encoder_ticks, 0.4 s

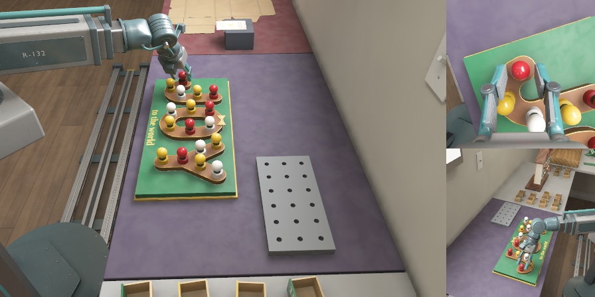R joints 23 84 12 12 26 -65 -58, 596 -131 832, 45 24 -86, 48 -88 0, 39. Torso joints 593. Base. Camera -62 -899 1457, 54 49 -69, 67 -74 0
2306,2999,12,12,2339,1303,1387,39,593,0,0,2048

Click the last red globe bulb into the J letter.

2285,3090,18,18,2262,1185,1465,39,593,0,0,2048
